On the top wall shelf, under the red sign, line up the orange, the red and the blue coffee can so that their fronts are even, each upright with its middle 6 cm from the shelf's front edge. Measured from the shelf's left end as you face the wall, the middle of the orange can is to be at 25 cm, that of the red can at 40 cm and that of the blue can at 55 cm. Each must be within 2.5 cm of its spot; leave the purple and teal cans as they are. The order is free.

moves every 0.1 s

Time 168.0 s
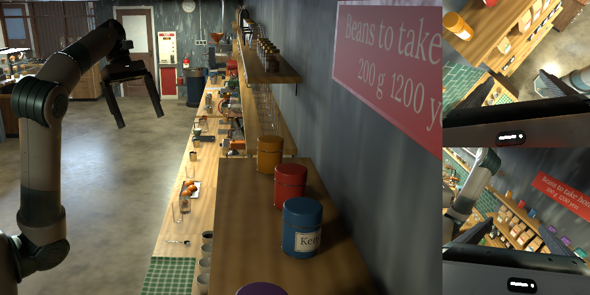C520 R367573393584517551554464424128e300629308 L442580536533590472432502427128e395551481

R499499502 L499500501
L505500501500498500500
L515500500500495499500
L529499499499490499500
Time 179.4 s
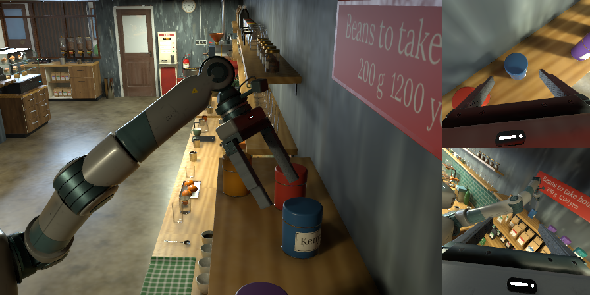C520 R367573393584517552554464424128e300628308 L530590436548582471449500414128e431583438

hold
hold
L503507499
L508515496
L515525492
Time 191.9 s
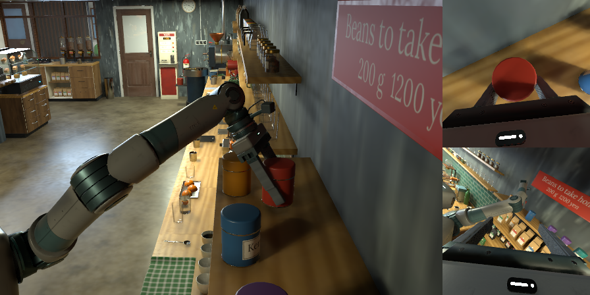C520 R368573393584517552554464424128e300628308 L535608471552583481467500406077e435585440

L440500473501488500500
L446509476501490501500
L456514481501493501500
L469517488500496501500
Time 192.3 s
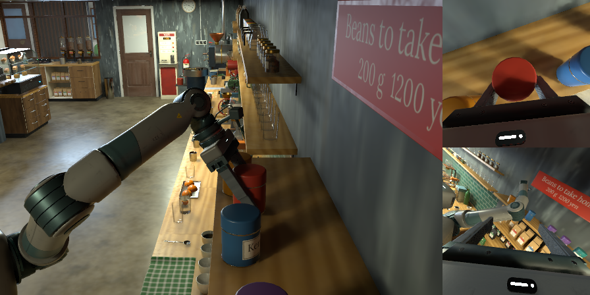C520 R367573392584517552554464424128e300628308 L518609462555583488478500402077e421588424

L481515494
L490511499
hold
hold
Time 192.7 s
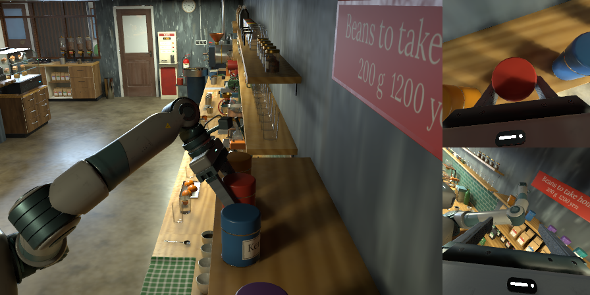C520 R367573393584517552554464424128e300628308 L514614460554583489480500402077e417591419

hold
hold
hold
L499499501500500500540
L499499502500500500540
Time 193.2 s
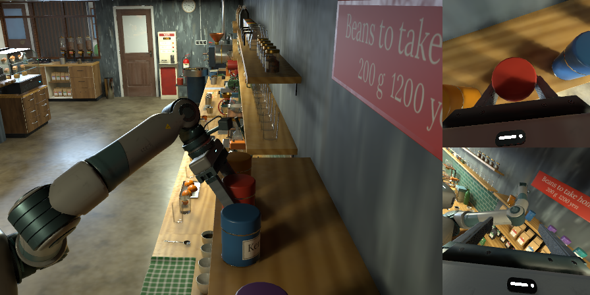C520 R367573393584517552554464424128e300628308 L513614460554583489480500402078e417591419

L500499502500500500540
L500499502500500500518
hold
hold
L499500502
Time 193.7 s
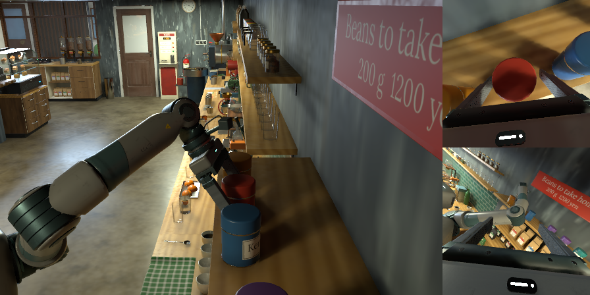C520 R367573393584517552554464424128e300628308 L514614460554583489480500402128e417591419

hold
L496495503
L491487504
L483476505
L474465507
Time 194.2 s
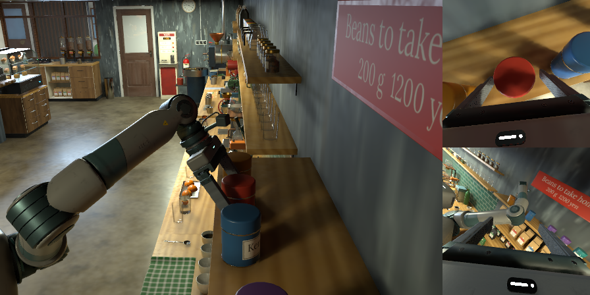C520 R367573393584517552554464424128e300628308 L512611460554583489480500402128e415590420

L464457509
L457452511e483485506
L451451513e489490504
L447452514e493494503
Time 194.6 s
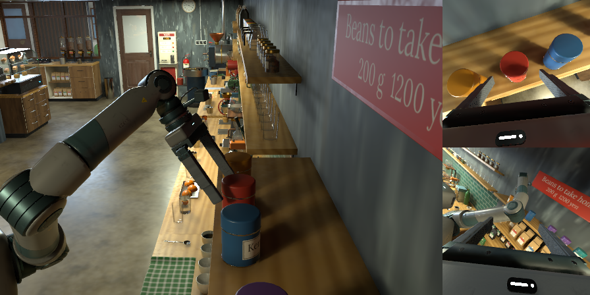C520 R367573393584517552554464424128e300628308 L499597463555583489480500402128e410584422

L447457514e496496502
L449464513e496496502
L455472511e496497502
L463480509e498498501
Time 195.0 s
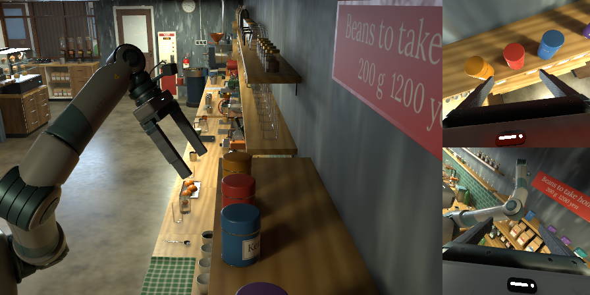C520 R367573393584517552554464424128e300628308 L483585466555583489480501402128e408583422

L474487508e501500501
L485493505e503501500
L494497504
hold
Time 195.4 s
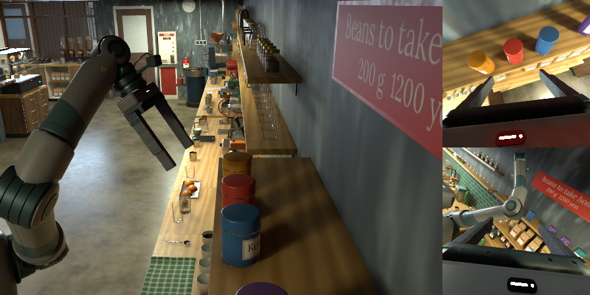C520 R367573393584517552554464424128e300628308 L477581467554583489480500402128e407582423

hold
hold
hold
hold
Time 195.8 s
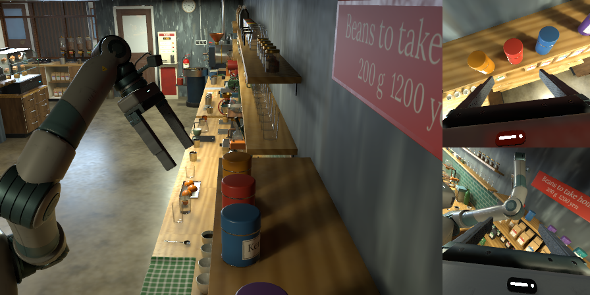C520 R367573393584517552554464424128e300628308 L477581467554583489480500402128e408582423

hold
L501500503
L501500503
hold
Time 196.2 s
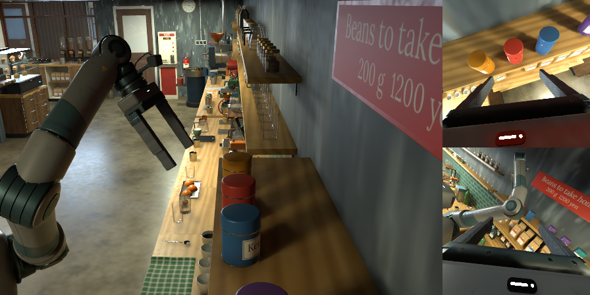C520 R367573393584517552554464424128e300628308 L477581468554583489480500402128e408582423

hold
hold
hold
hold
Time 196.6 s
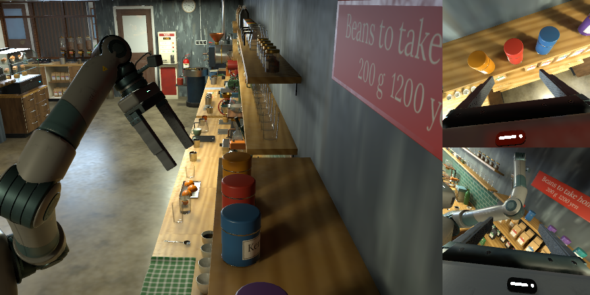C520 R367573393584517552554464424128e300628308 L477581468554583489480500402128e408582423

hold
hold
hold
hold
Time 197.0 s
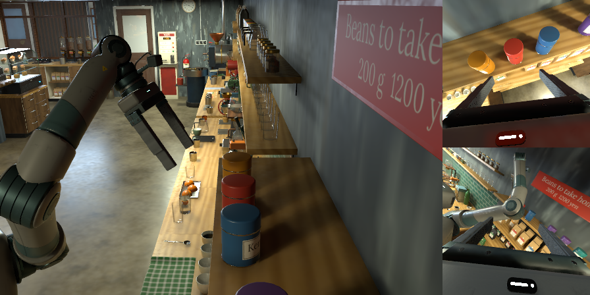C520 R367573393584517552554464424128e300628308 L477581468554583489480500402128e408582423

done
